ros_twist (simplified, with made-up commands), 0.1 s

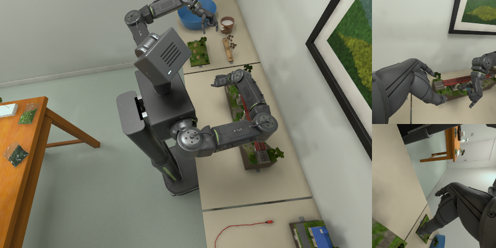R 380 173 225, 23 58 -78, -97 24 -10, 58, tips 12 -9 103, 13 87 104, 5 36 62, -8 34 55, -18 32 50. L 401 373 433, -12 -70 -71, -98 17 0, 37, tips 12 -6 105, 12 -73 106, 6 -36 62, -9 -33 55, -18 -33 50. Base. Camera 44 -435 1115, 6 44 -90, 94 -33 -10

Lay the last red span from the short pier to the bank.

finished: true
